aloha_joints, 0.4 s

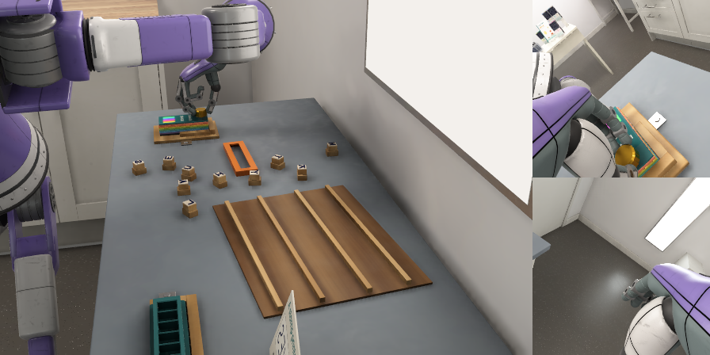R joints 154 26 -78 132 -86 100 -74, 355 -9 281, 0 0 -100, 100 0 0, 96, tips 15 -12 123, 21 106 124, 4 106 125, -13 107 122. L joints 111 90 109 84 -128 -80 90, -268 468 58, 0 1 -100, 22 98 1, 21, tips 16 -29 124, 24 -66 125, 6 -65 125, -10 -41 65. Torso joints 356. Base. Camera 1095 374 532, -89 16 -43, 19 98 -3
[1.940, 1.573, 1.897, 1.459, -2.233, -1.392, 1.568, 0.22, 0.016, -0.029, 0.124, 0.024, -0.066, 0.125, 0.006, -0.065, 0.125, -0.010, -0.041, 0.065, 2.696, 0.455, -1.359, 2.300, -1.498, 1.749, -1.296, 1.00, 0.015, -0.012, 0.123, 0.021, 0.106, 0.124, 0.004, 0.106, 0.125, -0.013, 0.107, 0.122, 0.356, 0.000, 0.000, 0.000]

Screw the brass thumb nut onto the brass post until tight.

[1.981, 1.353, 1.829, 1.870, -1.837, -0.897, 0.569, 0.05, 0.016, -0.039, 0.121, 0.023, -0.060, 0.124, 0.006, -0.060, 0.124, -0.010, -0.041, 0.061, 2.697, 0.454, -1.358, 2.300, -1.497, 1.749, -1.296, 1.00, 0.015, -0.012, 0.123, 0.021, 0.106, 0.124, 0.004, 0.106, 0.125, -0.013, 0.107, 0.122, 0.356, 0.000, 0.000, 0.000]
